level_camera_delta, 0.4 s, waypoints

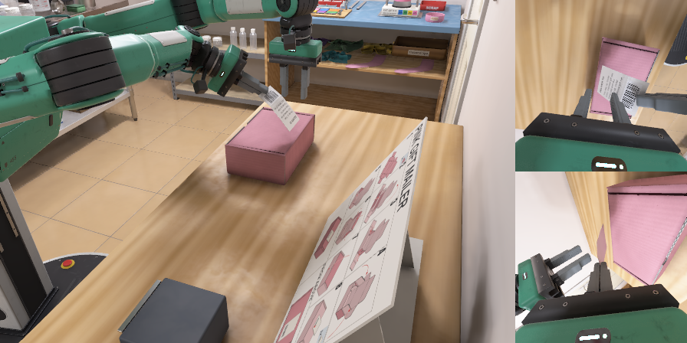R 2 371 948, 84 54 4, -54 81 22, 0. L 78 369 926, 0 100 1, -92 0 39, 36. Base. Camera 567, -1 54 84, 100 3 0

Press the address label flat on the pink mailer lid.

R485540506501499499501 L499501500500500500500 B500500500
